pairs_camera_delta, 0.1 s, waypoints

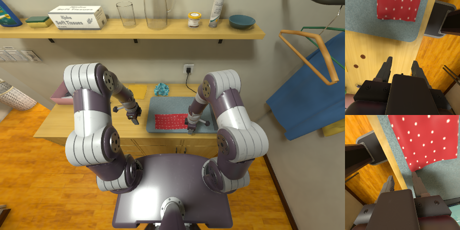R 123 98 798, 0 56 83, 17 -82 55, 50. L -234 27 764, 0 54 84, -1 84 -54, 54. Base. Head 0 57. Camera 1678, 0 -54 -84

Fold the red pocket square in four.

R: position x=-2 y=-23 z=+3 rotation rx=+0.3 ry=+8.7 rz=+13.4 | L: position x=-1 y=+1 z=+0 | base forward=+1 left=+0 turn_left=+0.0 | head pan=+0.1 tilt=-0.2
